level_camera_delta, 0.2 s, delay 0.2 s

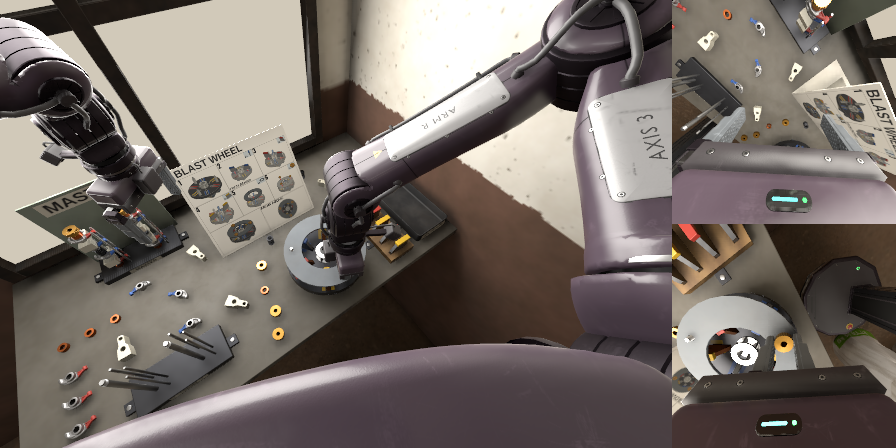R 21 569 264, 0 100 0, 18 0 -98, 26. L -346 429 319, 0 100 0, 14 0 99, 110. Base. Camera 1479, 0 83 56, 100 0 0

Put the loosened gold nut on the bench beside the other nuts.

R500498499500398500474 L500500499 B500500500
